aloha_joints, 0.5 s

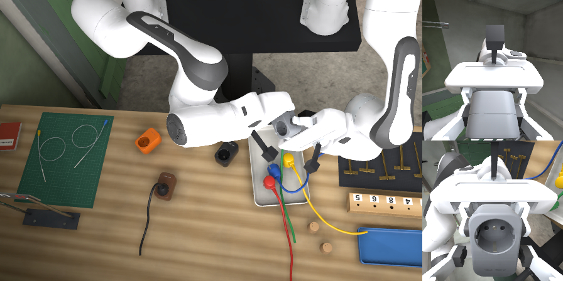R joints -9 60 65 70 11 62 15, 659 132 290, -36 81 -47, 0 -50 -87, 70. L joints -6 38 6 104 106 111 -48, 683 156 274, 0 -87 50, 0 50 87, 49. Camera 1069 51 1083, -39 -10 -92, -4 100 -9
[-0.106, 0.657, 0.108, 1.807, 1.854, 1.932, -0.833, 0.61, -0.154, 1.047, 1.129, 1.218, 0.193, 1.082, 0.259, 0.88]

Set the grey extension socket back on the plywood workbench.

[-0.106, 0.660, 0.109, 1.802, 1.855, 1.930, -0.831, 0.49, -0.149, 1.049, 1.127, 1.217, 0.192, 1.078, 0.259, 0.38]
